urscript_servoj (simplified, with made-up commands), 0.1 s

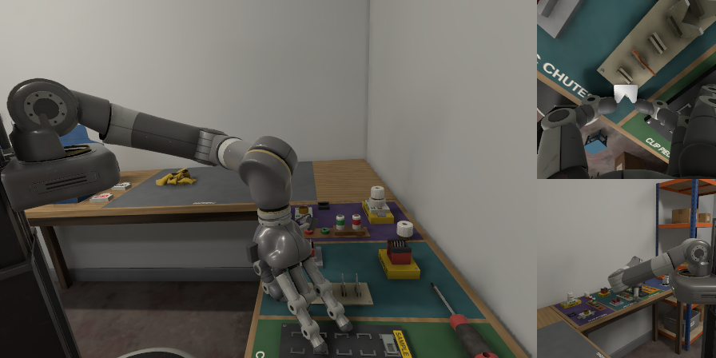R joints -2 112 -88 108 -30 -112 -159, 349 -433 7, 1 -6 -100, 0 -100 6, 27, tips 0 -27 159, 30 121 161, 0 23 161, -30 121 160. Torso joints 824. Base. Camera 71 -812 414, 54 78 -30, 80 -59 -8
servoj([-0.0338, 1.9629, -1.5419, 1.8919, -0.5240, -1.9609, -2.7762])
rq_move(210)
set_thumb([0.000, -0.027, 0.159])
set_index([0.030, 0.121, 0.161])
set_middle([0.000, 0.023, 0.161])
set_ring([-0.030, 0.121, 0.160])
set_torso([0.824])
set_base([0.000, 0.000, 0.0000])

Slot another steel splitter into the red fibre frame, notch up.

rq_move(216)
set_thumb([0.000, -0.026, 0.156])
set_index([0.030, 0.121, 0.160])
set_middle([0.000, 0.019, 0.158])
set_base([0.000, 0.000, -0.0002])
